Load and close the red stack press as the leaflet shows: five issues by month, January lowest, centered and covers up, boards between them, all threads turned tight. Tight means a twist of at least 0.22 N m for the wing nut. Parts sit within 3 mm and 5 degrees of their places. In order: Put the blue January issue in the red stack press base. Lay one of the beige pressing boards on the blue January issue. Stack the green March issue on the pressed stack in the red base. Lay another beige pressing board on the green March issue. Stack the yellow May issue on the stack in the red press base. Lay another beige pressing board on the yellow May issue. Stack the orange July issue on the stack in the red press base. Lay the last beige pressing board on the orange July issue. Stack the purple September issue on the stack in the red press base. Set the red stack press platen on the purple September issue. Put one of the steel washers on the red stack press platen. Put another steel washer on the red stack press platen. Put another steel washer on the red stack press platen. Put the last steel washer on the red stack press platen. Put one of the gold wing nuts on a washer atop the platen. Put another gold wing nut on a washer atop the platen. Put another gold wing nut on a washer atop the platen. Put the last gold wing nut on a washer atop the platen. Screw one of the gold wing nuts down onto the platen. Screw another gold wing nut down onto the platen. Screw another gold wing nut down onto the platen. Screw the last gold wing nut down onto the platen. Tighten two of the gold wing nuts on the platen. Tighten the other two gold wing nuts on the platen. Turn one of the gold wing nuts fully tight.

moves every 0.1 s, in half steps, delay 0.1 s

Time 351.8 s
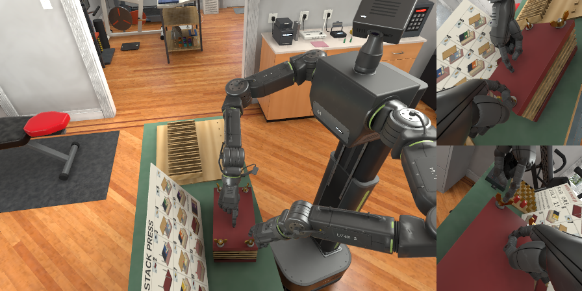C542 R511699384501600507484507402000t528565579i524593602m505534553r492532550l482532546e520636476 L536692351513599495593486467000t528434580i524408602m505467554r492469550l481468546e617621318

L510516501
Ri500497501 L514508496
L521504489
L525502479
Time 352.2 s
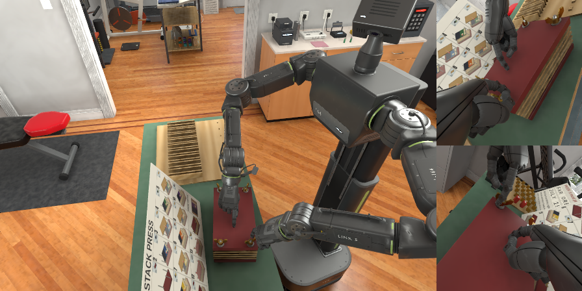C542 R511699384501600507484507402000t528565579i524593602m505534553r492532550l482532546e520636476 L538694351513599495593486467000t528434580i524408602m505467554r492469550l481468546e618622318

L519500466
L507500455
Ri500497502 L488500456i499502501
L468502461i498502501
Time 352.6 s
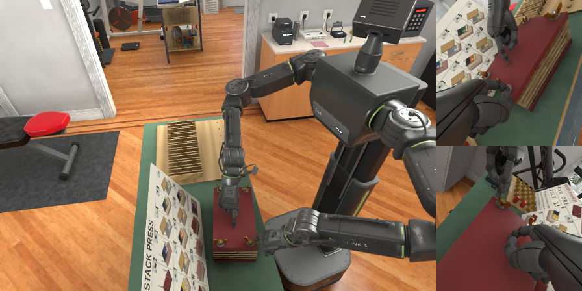C542 R511699384501600507484507402000t528565579i524593602m505534553r492532550l482532546e520636476 L540695346513599495593486466000t528434580i526405601m505467554r492469550l481468546e622621317

L454502480i497502501
Ri501498501 L448500501i497501501e449496507
Ri501497501 L458500520i497500500
Ri501499500 L473500532i497498500
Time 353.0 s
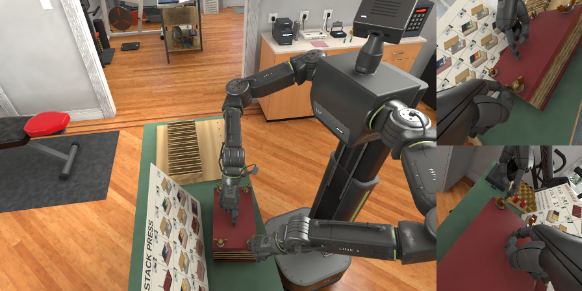C542 R511699384501600507484507402000t528565579i524592603m505534553r492532550l482532546e520636476 L533695343513599496593486466000t528434580i524411603m505467554r492469550l481468546e617622318

L490500535
L502500532
Ri500499500 L509500525
L511500517i501498499
